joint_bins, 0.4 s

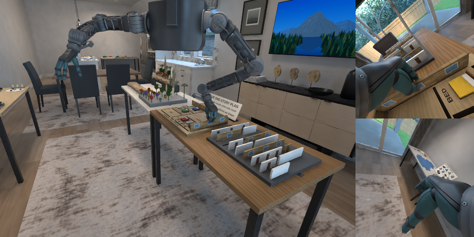R joints 78 110 -96 128 -115 40 -151, 391 -472 1207, 0 0 -100, 100 -1 0, 96, tips 15 -12 123, 21 106 124, 4 106 125, -13 107 122. L joints -11 50 -94 114 -37 -97 147, 23 247 895, 2 3 -100, -72 -70 -3, 3, tips 15 -37 124, 24 -54 125, 5 -55 125, -10 -43 56. Torso joints 617. Base. Camera 1198 328 1366, -90 -24 -37, -26 97 2

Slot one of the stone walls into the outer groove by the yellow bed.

128 128 128 128 128 128 128 255 128 128 128 128 128 128 128 128 128 128 128 128 128 125 129 122 128 131 130 1 128 128 128 128 128 128 128 128 128 128 128 128 128 128 128 128
